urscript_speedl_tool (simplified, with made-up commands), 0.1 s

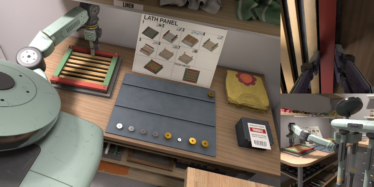R -183 823 955, 0 100 0, 17 0 99, 25. Base. Camera 1682, 6 77 63, 100 -8 0

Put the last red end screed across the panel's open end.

speedl(in_tool([-0.004, 0.000, -0.010, -0.01, -0.03, 0.00]), a=5)
rq_move(179)
set_base([0.000, 0.000, 0.00])
